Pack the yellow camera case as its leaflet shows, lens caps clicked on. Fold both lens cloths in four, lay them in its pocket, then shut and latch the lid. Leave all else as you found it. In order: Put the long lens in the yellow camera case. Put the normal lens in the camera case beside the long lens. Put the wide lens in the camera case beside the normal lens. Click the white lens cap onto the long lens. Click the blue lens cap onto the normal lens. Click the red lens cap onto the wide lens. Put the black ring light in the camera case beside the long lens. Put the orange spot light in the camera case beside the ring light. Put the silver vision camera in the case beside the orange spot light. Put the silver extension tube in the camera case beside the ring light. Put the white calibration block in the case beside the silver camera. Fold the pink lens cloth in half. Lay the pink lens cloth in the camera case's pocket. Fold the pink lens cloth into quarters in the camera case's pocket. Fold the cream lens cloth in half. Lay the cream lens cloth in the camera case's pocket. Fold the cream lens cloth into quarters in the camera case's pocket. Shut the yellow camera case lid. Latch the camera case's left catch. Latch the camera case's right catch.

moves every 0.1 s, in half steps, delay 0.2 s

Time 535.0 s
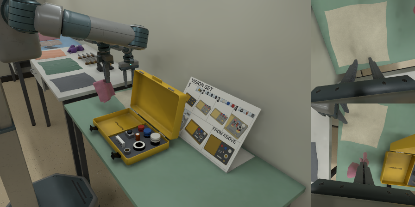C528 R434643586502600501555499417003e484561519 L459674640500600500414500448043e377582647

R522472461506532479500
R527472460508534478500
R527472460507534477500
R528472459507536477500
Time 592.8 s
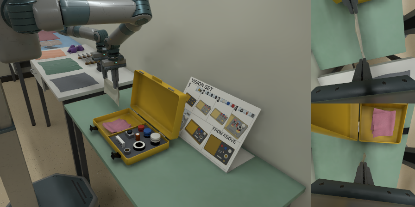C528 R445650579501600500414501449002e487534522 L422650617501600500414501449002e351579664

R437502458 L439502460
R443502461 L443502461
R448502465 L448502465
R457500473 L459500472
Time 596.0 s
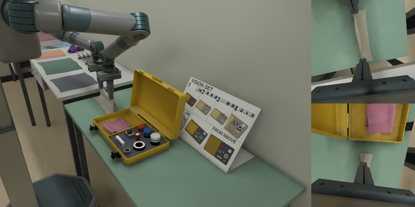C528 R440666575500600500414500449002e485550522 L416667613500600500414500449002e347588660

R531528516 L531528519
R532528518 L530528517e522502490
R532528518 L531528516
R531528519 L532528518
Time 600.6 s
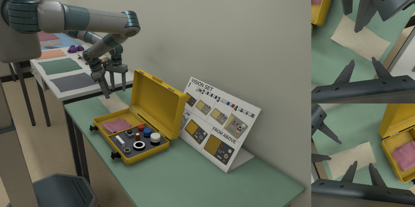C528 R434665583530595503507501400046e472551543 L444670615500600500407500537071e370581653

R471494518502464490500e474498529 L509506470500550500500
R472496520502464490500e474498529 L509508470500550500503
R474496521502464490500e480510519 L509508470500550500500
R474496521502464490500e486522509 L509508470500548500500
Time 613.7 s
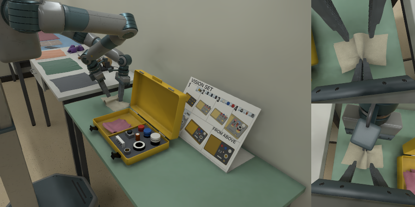C528 R430669594526595516552500415052e470555545 L447684603482598489447500585003e385585638

R518542509496500508500e509550470
R516544507495500507500
R515544506497500505500
R512540506497500505500
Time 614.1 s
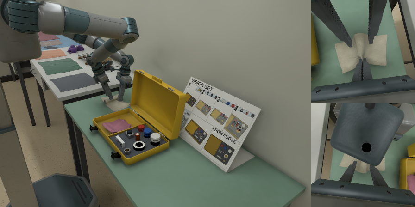C528 R433675595522597514553500415052e471561541 L447684603480597487447500585003e386585637

R512534506498500504500
R508526504498500504500
R505518503
hold
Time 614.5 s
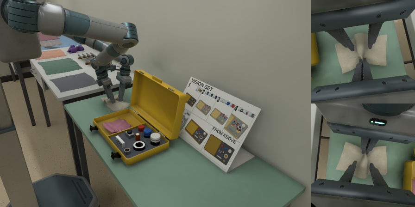C528 R435681596519597512552500415052e470565540 L447684603480597487447500585003e386585637

hold
R499500498
hold
hold
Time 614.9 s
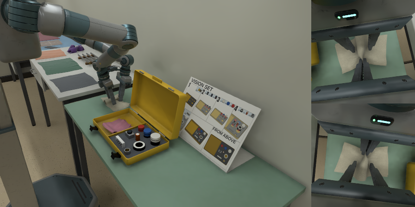C528 R436683597518598511552500415052e470566540 L447684603480597487447500585003e386585637

R499498498500500500490
R497498500500500500490
R497498503500500500490
R497498503500500500490
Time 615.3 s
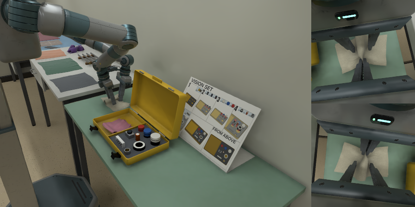C528 R436683597518598511553500415042e470566540 L447684603480597487447500585003e386585637

R497498503500500500490
R497498500500500500480
hold
hold
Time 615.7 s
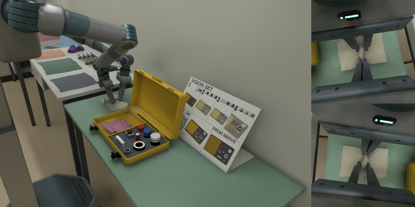C528 R436683597518598511553500415013e469566540 L447684603480597487447500585003e386585637

hold
R499498498500500500494
R499498498500500500494
hold
hold
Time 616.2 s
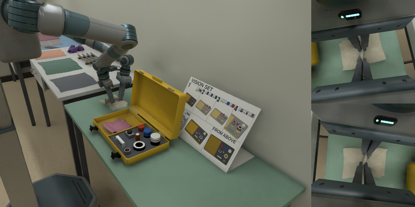C528 R436683597518598511552500415004e469566540 L447684603480597488447500585004e386585637

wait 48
L499498498500500500505
hold
L500496500500500500519
L501496502
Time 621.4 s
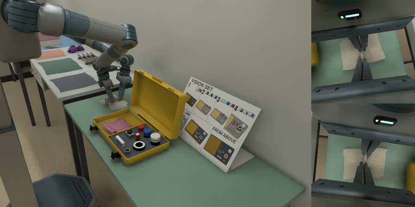C528 R436683597518598511552500415004e469566540 L447684603480597488448500585007e386585637

L511492507
L521486514
R499496498 L530480522
L537474527
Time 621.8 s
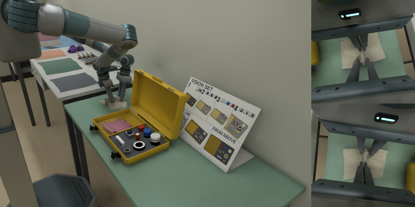C528 R436683597518598511553500415004e469566540 L447683603480597488448500585024e387585637

R499492498 L537470529502500499500
R498484494 L532462530503500495500
R497474493 L525456531507500489500
R494464492 L515452531509500485500
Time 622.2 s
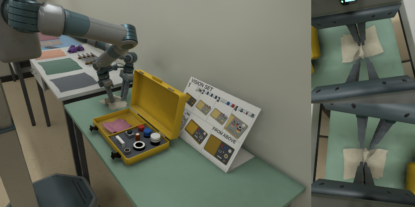C528 R436682597518598511553500415004e470565540 L453680608480597488448500585024e390582635

R492458491 L506450529510500484500
R492454491 L503446529512500483500e475464549
R494454489500500500495 L499446527512500483500e472464548
R494454487 L496446527510500481500e472464548
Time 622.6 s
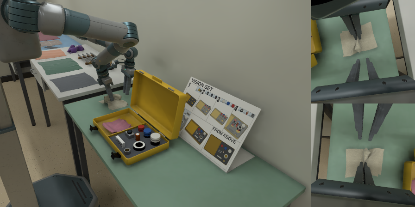C528 R435677596518598511553500415004e471561540 L456673613487599492447500585024e387577642

R493456485 L492446525509498482500
R492454484 L485448525507494487500
R489454480 L479450525505486491500
R490454478 L472454523503480495500
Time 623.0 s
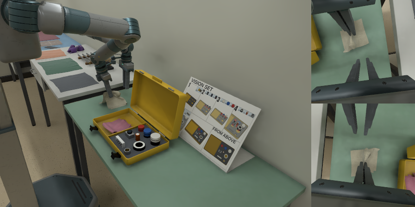C528 R434670595518598511553500415003e474557539 L456664617497600498447500585024e381571650

R490456475 L465458521502476499500
R487458472 L460460520500474500500
R487458472 L455462518500472500500
R487458472 L455462518500472500500
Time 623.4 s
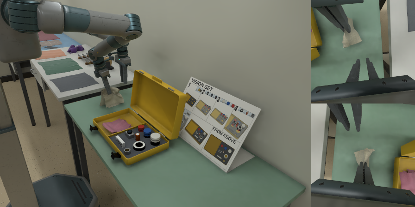C528 R433664592518598511553500415003e475553538 L452658621500600500440500580024e377569655

R486460470 L455462518501472502500
R486460470 L455464518501472502500
R487462472 L459466516501474502500
R490466475 L463470515500478500500
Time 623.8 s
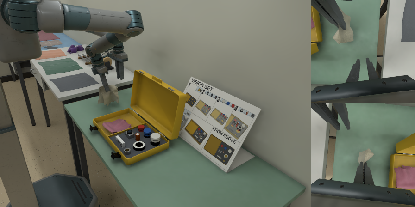C528 R431657587518598511553500415003e477548536 L445652624500600500428500569024e369566661

R491472479 L470474511500482500500
R495480484 L478480508498486501500
R497486490 L485486504
hold
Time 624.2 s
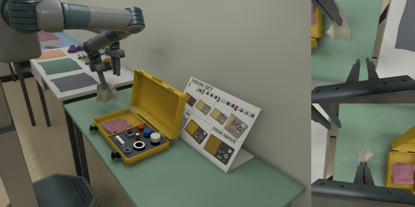C528 R429652584518598511553500415003e479545535 L439648627501600500420500560024e364564664

hold
hold
hold
hold
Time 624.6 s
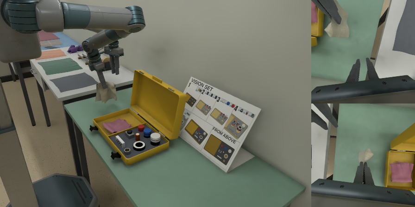C528 R429651583518598511553500415003e479545535 L438646627500600500418500558024e363564665

R499500493
R503502487e506496492
R505504478501498502500e510498484
R509506470
R513510459500498500500
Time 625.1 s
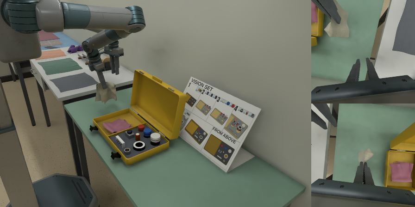C528 R429652582518598511553500415003e479545535 L438646627500600500418500558024e363564665

R515512452500498500500
R517514448
R519516444500496500500
R519516444
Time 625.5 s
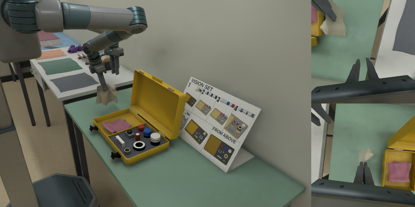C528 R432654576517598512554501416003e482546529 L438646627500600500418500558024e363564665

R520516442
R520516442500498500500
R521516444500498500500e523522440
R520516445e526532427
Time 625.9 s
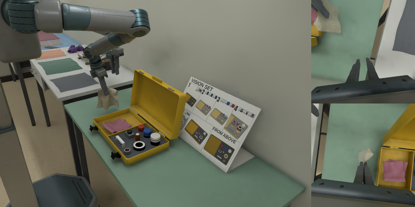C528 R435656567517598512555501417003e486547522 L438646627500600500418500558024e363564665

R521518444501498502500e525534420
R524518447e526538409
R524518447504498502500e521542403
R525518449504498502500e520536401
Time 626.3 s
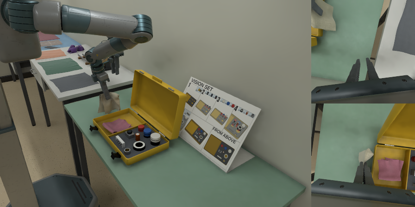C528 R438659559516598513556501417003e490553510 L438646627500600500418500558024e363564665

R525518449504498502500e514536401
R525520449504498502500e513532399
R525520449505498503500e509528397
R525518451509498505500e506526387
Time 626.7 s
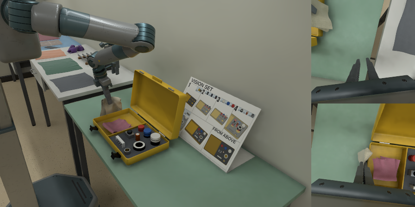C528 R442662551515598515557504418003e492559495 L438646627500600500418500558024e363564665

R526516453511498507500e501524375
R526516453515500509500e498518370
R526516453515500509500e492516367
R526516453516500510500e485514368
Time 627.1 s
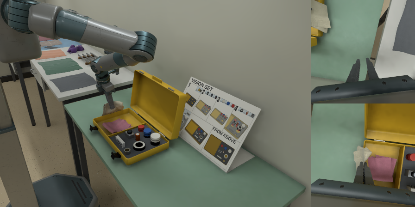C528 R447665544511597520557510419003e493563477 L438646627500600500418500558024e363564665

R526514456515500509500e484506379
R524512460515500509500e484498397
R521510465512500508500e486492419
R515508475509500505500e488494438
